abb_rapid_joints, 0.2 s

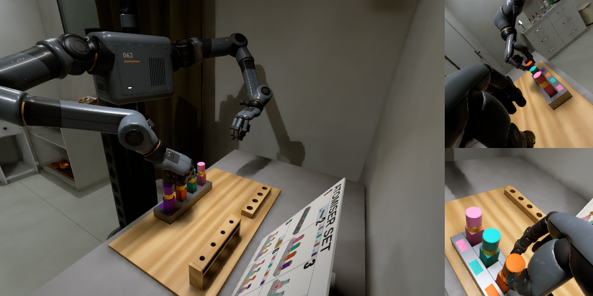R joints 33 72 -58 127 68 -41 27, 450 -113 120, -27 22 -94, 77 63 -8, 9, tips 16 29 123, 25 64 124, 6 45 64, -14 43 57. L joints 79 92 -119 112 -2 39 56, 446 194 182, 5 -33 -94, -12 93 -34, 36, tips 17 -20 123, 26 -73 125, 6 -72 124, -13 -40 67. Torso joints 704. Camera 925 -482 493, -58 70 -40, 76 65 4
T_ROB_R: MoveAbsJ [32.5,72.3,-57.9,126.9,68.0,-40.6,27.1], vmax, fine, tool0;
T_ROB_R: g_MoveTo 9.2;
T_ROB_R: Set_thumb [15.9,29.0,122.9];
T_ROB_R: Set_index [25.1,64.3,124.2];
T_ROB_R: Set_middle [5.6,45.0,63.6];
T_ROB_R: Set_ring [-13.6,43.1,56.6];
T_ROB_L: MoveAbsJ [79.0,91.5,-118.9,111.8,-2.1,39.3,56.3], vmax, fine, tool0;
T_ROB_L: g_MoveTo 35.6;
T_ROB_L: Set_thumb [16.9,-20.3,123.2];
T_ROB_L: Set_index [25.9,-72.7,124.8];
T_ROB_L: Set_middle [5.6,-72.2,124.1];
T_ROB_L: Set_ring [-13.1,-40.2,66.5];
Set_torso [704.5];

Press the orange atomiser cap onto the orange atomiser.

T_ROB_R: MoveAbsJ [32.1,71.3,-58.5,125.7,67.3,-40.1,26.6], vmax, fine, tool0;
T_ROB_R: g_MoveTo 0.0;
T_ROB_R: Set_thumb [22.7,55.0,112.9];
T_ROB_R: Set_index [23.1,39.2,113.2];
T_ROB_R: Set_middle [5.6,45.1,63.6];
T_ROB_R: Set_ring [-13.4,42.7,56.6];
T_ROB_L: MoveAbsJ [79.0,91.3,-118.9,111.6,-2.0,39.3,56.4], vmax, fine, tool0;
T_ROB_L: g_MoveTo 35.3;
T_ROB_L: Set_thumb [17.0,-20.3,123.2];
T_ROB_L: Set_index [25.7,-72.6,124.7];
T_ROB_L: Set_middle [5.6,-71.5,124.3];
T_ROB_L: Set_ring [-13.2,-40.2,66.6];
